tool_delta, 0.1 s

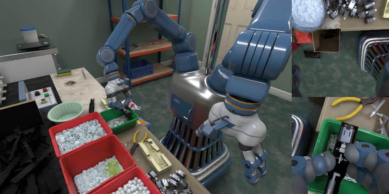R -101 411 604, 32 86 -40, -69 -8 -72, 12, tips 0 -18 108, 15 14 107, -15 20 110. L 179 301 264, 0 100 0, -55 0 83, 115, tips 0 72 116, 15 -71 117, -15 -71 117. Camera 510, 0 52 85, 100 1 0

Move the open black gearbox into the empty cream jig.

R460490475501501501488t500503498i500500500m501495497 L500500500
